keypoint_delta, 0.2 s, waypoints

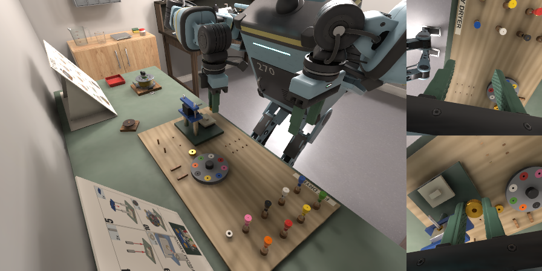R 23 363 584, -1 100 0, 29 0 -96, 23. L 222 296 388, 0 100 0, -83 0 -56, 54. Base. Camera 522, -2 64 77, 100 3 0

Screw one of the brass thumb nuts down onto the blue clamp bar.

R475464516502500477501500528 L500500500 B500500500
